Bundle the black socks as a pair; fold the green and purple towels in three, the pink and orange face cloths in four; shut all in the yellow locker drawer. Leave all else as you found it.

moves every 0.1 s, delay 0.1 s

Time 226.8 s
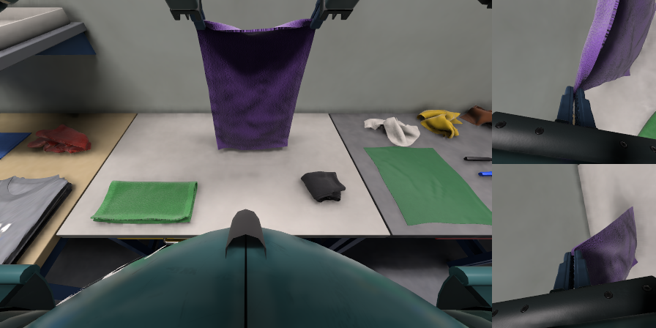C550 R537526372500573568500568427003e597517301 L476526372500573568499568427005e413512304 E500550

hold
hold
hold
R501506491499500500500 L498506492499500500500
R502512483498499500500 L497512484498500500500
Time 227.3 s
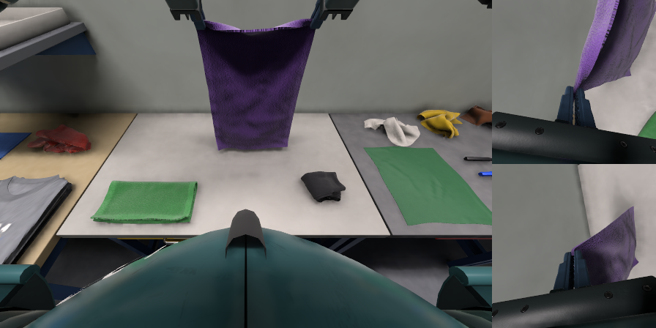C550 R537526372500573568500568427003e597517301 L476526372500573568499568427005e413512304 E500550

R502515478497499500500 L498515479497499500500
R501515478496500500500 L499515479496499500500
R500516478495500500500 L500516478495500500500
R500516479494500500500 L499516479494500500500
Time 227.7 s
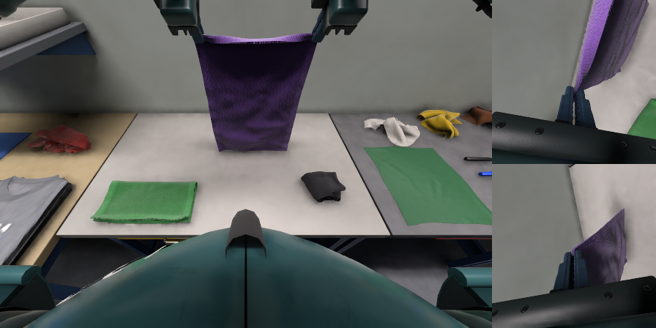C550 R538531364500576565500565424003e601519299 L475531365500576565500565424005e409514303 E500550

R500516480494500500500 L500517479494500500500
R500517480494500500500 L500518480493500500500
R500518481493500500500 L500518481493500500500
R500519481493500500500 L500518482493500500500
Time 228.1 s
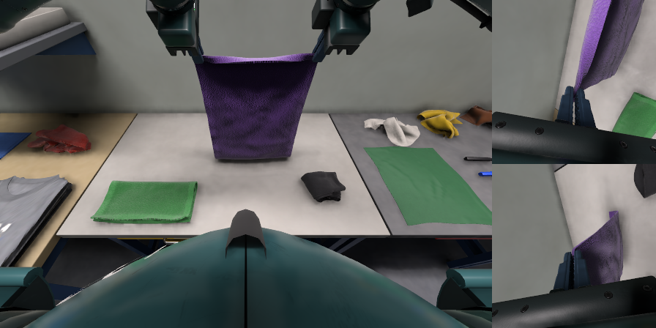C550 R538538356500581559500559419003e604521298 L475539356500581558500558419005e407517302 E500550

R500520481493500500500 L500519481493500500500
R500519482493500500500 L500519482494500500500
R500520482493500500500 L500520482493500500500e496504499
R500520483493500500500 L500521482493500500500
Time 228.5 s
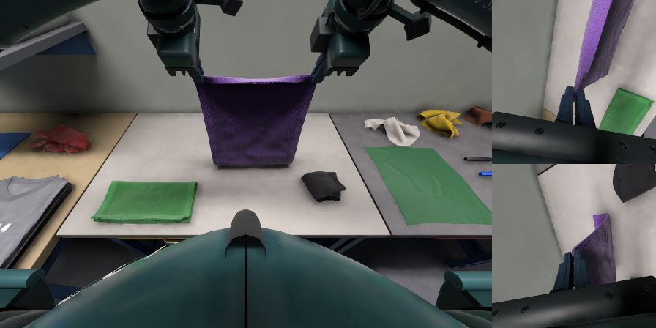C550 R538546348500586551500551414003e606524297 L475546348500586551500551414005e405520302 E500550

R500520483493500500500 L500520482493500500500
R500521482493500500500 L500521482493500500500
R500521482493500500500 L500520483493500500500
R500520482493500500500 L500520483493500500500
